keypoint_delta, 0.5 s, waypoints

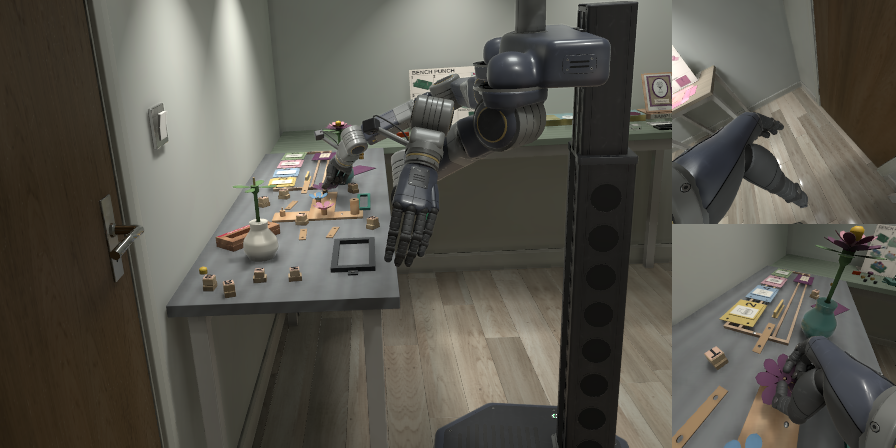R -75 560 2043, -49 87 5, 9 0 100, 5, tips 18 32 106, 18 61 108, 6 44 72, -10 40 65, -21 39 58. L 73 400 1081, -29 96 7, 10 -4 99, 96, tips 15 12 123, 21 -106 124, 4 -106 125, -13 -107 122, -28 -104 102. Base. Camera 589, -2 32 95, 100 6 0

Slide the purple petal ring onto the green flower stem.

R485427451501500498497500488t500503498i501495497m500500494r500500494l500500495 L501500499499500501499500501 B500500500
